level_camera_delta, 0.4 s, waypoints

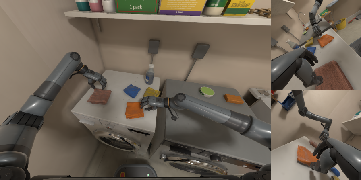R 62 520 337, -54 83 14, -80 -56 21, 21, tips 17 28 124, 25 65 125, 6 65 124, -14 66 121. L -262 449 463, 0 100 -1, -100 0 -3, 46, tips 16 -15 124, 26 -78 125, 6 -78 125, -15 -78 120. Base. Head 0 46. Camera 1416, 0 72 70, 100 0 0

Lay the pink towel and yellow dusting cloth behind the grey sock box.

R529460508496501485511t500493500i500507500m500507500r500507500 L500500500500500500501t500500500i500500500m500500500r500500500 B500500500
